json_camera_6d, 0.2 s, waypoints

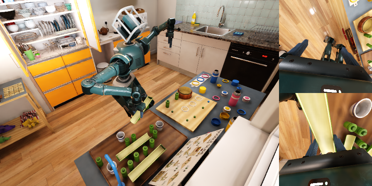R -9 161 1032, 6 78 62, 86 27 -44, 49. L 308 -496 1422, 7 79 61, -5 62 -79, 110. Base. Camera 896, -6 -78 -62
{"right": {"position": [-0.009, 0.161, 1.032], "rotation": [0.512, -0.557, 0.654, 0.856, 0.275, -0.437], "gripper": 0.049}, "left": {"position": [0.308, -0.496, 1.422], "rotation": [0.997, -0.023, -0.079, -0.048, 0.616, -0.786], "gripper": 0.110}, "base": [0.000, 0.000, 0.000]}

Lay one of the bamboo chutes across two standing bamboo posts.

{"right": {"position": [0.029, 0.135, 1.051], "rotation": [0.222, -0.618, 0.754, 0.973, 0.087, -0.215], "gripper": 0.043}, "left": {"position": [0.308, -0.496, 1.421], "rotation": [0.997, -0.023, -0.079, -0.048, 0.616, -0.787], "gripper": 0.110}, "base": [0.000, 0.000, 0.000]}
